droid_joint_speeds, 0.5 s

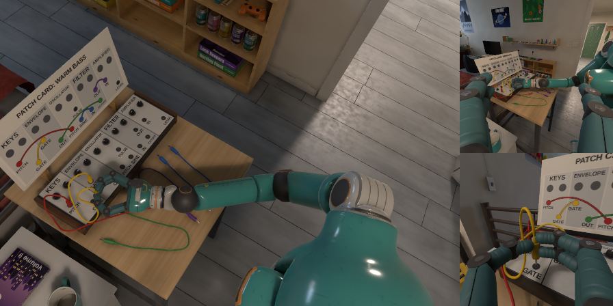R joints 26 27 -27 99 -29 -22 149, 612 -135 107, 96 29 -4, 29 -96 1, 3, tips 0 -12 130, 12 7 130, -12 9 131. L joints 16 37 34 132 -62 78 -120, 326 207 350, 28 -96 -7, -96 -28 -2, 126, tips 0 75 145, 12 -74 147, -12 -74 147. Torso joints 474. Base. Camera 286 175 1071, 3 -51 -86, -93 -33 15

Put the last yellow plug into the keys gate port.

[0.00, -0.21, 0.14, -0.21, -0.14, 0.21, -0.06, 1.00, 0.000, 0.000, 0.000, 0.000, 0.000, 0.000, 0.000, 0.000, 0.000, 0.00, 0.00, 0.00, 0.00, 0.00, 0.00, 0.00, 0.00, 0.000, 0.000, 0.000, 0.000, 0.000, 0.000, 0.000, 0.000, 0.000, 0.000, 0.000, 0.000, 0.000]
